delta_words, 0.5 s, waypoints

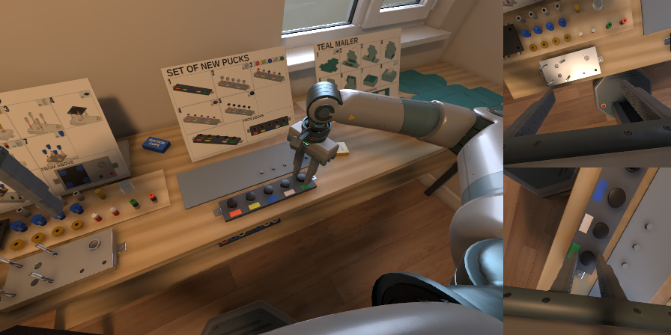R 157 525 414, 0 100 0, -63 0 77, 36. L -381 301 155, 0 100 0, 96 0 29, 128. Camera 1315, 0 76 65, 100 0 0

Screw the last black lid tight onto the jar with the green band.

R right 1 up 46 near 1 L near 1 tipaway 0
